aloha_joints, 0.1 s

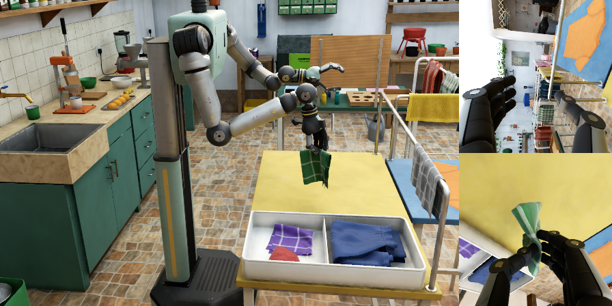R joints 11 5 -13 109 17 -107 -59, 539 -188 225, 21 1 -98, 54 83 12, 0, tips 0 -3 142, 23 11 147, 0 14 147, -23 12 147. L joints 27 45 -65 123 59 -44 19, 626 194 421, 100 1 -9, -9 0 -100, 65, tips 0 42 145, 23 -41 147, 0 -41 147, -23 -41 147. Torso joints 929. Base. Camera 521 -1803 869, -18 91 -37, 98 18 -4
[0.471, 0.778, -1.138, 2.147, 1.034, -0.774, 0.324, 0.51, 0.000, 0.042, 0.145, 0.023, -0.041, 0.147, 0.000, -0.041, 0.147, -0.023, -0.041, 0.147, 0.194, 0.082, -0.235, 1.897, 0.293, -1.873, -1.029, 0.00, 0.000, -0.003, 0.142, 0.023, 0.011, 0.147, 0.000, 0.014, 0.147, -0.023, 0.012, 0.147, 0.929, 0.000, 0.000, 0.000]

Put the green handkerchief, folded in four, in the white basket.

[0.471, 0.778, -1.139, 2.146, 1.035, -0.774, 0.324, 0.52, 0.000, 0.042, 0.145, 0.023, -0.041, 0.147, 0.000, -0.041, 0.147, -0.023, -0.041, 0.147, 0.143, 0.129, -0.249, 1.974, 0.380, -1.878, -0.973, 0.00, 0.000, 0.003, 0.138, 0.023, 0.011, 0.147, 0.000, 0.008, 0.145, -0.023, 0.012, 0.147, 0.930, 0.000, 0.000, 0.000]
